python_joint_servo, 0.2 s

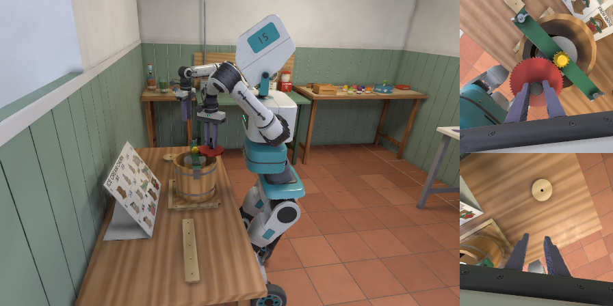R joints 134 52 -124 100 -64 89 70, 445 -295 307, 0 0 -100, -51 -86 0, 34. L joints 138 14 -113 115 132 -67 141, 306 21 280, -2 0 -100, 85 -52 -1, 29. Torso joints 321. Base. Camera 323 1286 823, -8 -90 -42, -100 7 4
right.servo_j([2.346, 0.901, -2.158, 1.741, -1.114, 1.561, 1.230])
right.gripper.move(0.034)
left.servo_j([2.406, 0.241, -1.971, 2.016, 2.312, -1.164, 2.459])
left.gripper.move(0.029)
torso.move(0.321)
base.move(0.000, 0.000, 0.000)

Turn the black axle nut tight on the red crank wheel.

right.servo_j([2.347, 0.901, -2.158, 1.742, -1.114, 1.561, 1.231])
left.servo_j([2.322, 0.276, -1.892, 2.019, 2.237, -1.228, 2.109])
left.gripper.move(0.000)
